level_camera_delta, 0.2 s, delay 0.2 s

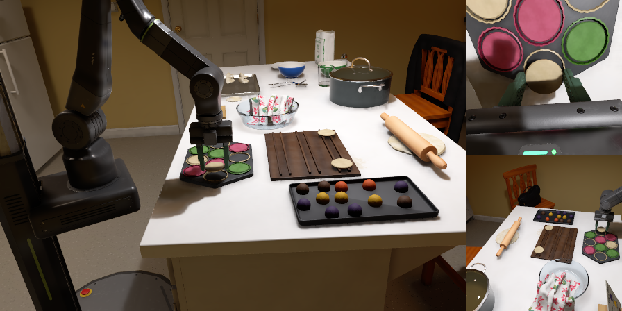R -85 454 923, 0 100 0, 100 0 -2, 56. Base. Camera 503, -3 42 91, 100 7 0

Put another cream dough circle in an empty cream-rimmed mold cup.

R500519500500500500513 B500500500
